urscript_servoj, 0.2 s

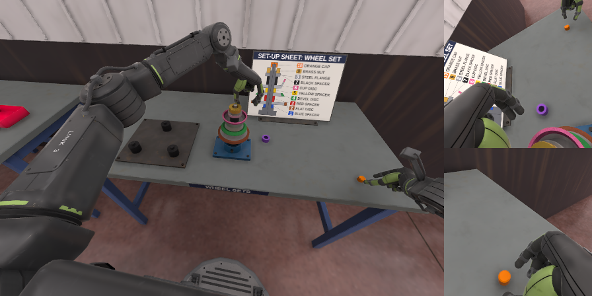R joints 59 87 -81 111 -146 46 -64, 482 -454 852, 39 30 -87, 59 -81 -1, 23, tips 15 20 124, 15 72 125, 6 44 75, -10 40 66, -21 39 59. L joints 94 14 -80 53 104 -69 -30, 618 10 1020, 0 1 -100, -39 92 1, 46, tips 8 -18 123, 24 -78 125, 6 -79 125, -10 -40 66, -22 -40 59. Torso joints 376. Base. Camera 103 12 1343, 66 11 -74, 17 -99 0
servoj([1.0365, 1.5171, -1.4119, 1.9369, -2.5467, 0.7946, -1.1199]) # right
rq_move(194) # right
set_thumb([0.015, 0.020, 0.124]) # right
set_index([0.015, 0.072, 0.125]) # right
set_middle([0.006, 0.044, 0.075]) # right
set_ring([-0.010, 0.040, 0.066]) # right
set_little([-0.021, 0.039, 0.059]) # right
servoj([1.6447, 0.2434, -1.3880, 0.9204, 1.8135, -1.2082, -0.5204]) # left
rq_move(134) # left
set_thumb([0.008, -0.018, 0.123]) # left
set_index([0.024, -0.078, 0.125]) # left
set_middle([0.006, -0.079, 0.125]) # left
set_ring([-0.010, -0.040, 0.066]) # left
set_little([-0.022, -0.040, 0.059]) # left
set_torso([0.376])
set_base([0.000, 0.000, 0.0000])

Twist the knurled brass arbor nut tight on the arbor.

servoj([1.0373, 1.5194, -1.4112, 1.9425, -2.5481, 0.7982, -1.1181]) # right
rq_move(193) # right
set_ring([-0.010, 0.041, 0.065]) # right
servoj([1.6585, 0.2739, -1.4251, 1.0337, 1.8140, -1.1705, -0.4315]) # left
rq_move(145) # left
set_thumb([0.018, -0.022, 0.124]) # left
set_ring([-0.010, -0.041, 0.065]) # left
set_base([0.000, 0.000, -0.0007])
